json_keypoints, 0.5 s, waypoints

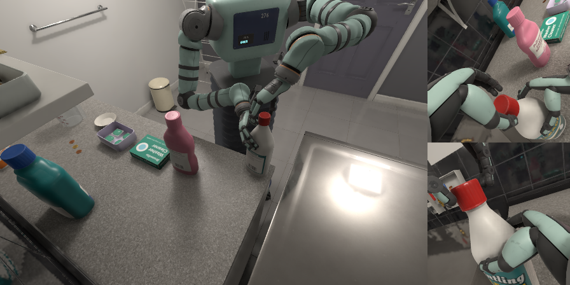R 473 -132 169, 79 49 -38, 53 -85 0, 59, tips 12 6 105, 17 77 107, 3 78 106. L 472 -140 264, 0 0 -100, -30 95 0, 48, tips 13 -9 104, 17 -70 105, 4 -69 105. Camera 892 -381 644, -68 14 -72, 26 96 -6
{"right": {"points": [378.9, -190.7, 214.6, 452.2, -98.4, 169.1, 494.1, -165.8, 169.0], "thumb": [11.7, 5.7, 104.7], "index": [17.4, 77.1, 107.2], "middle": [2.8, 78.1, 106.0]}, "left": {"points": [471.9, -139.5, 384.3, 462.0, -107.3, 264.3, 482.6, -171.9, 264.4], "thumb": [12.9, -9.1, 104.3], "index": [17.3, -69.6, 105.2], "middle": [3.8, -69.3, 104.9]}}

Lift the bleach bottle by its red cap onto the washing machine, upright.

{"right": {"points": [378.2, -191.1, 215.5, 455.5, -105.1, 170.1, 489.6, -159.9, 170.0], "thumb": [16.8, 37.7, 98.7], "index": [16.3, 64.1, 107.2], "middle": [3.5, 60.6, 103.3]}, "left": {"points": [471.3, -139.5, 384.5, 463.6, -114.0, 264.5, 479.9, -165.1, 264.5], "thumb": [12.9, -13.5, 104.3], "index": [17.3, -60.2, 105.3], "middle": [3.8, -60.9, 104.9]}}
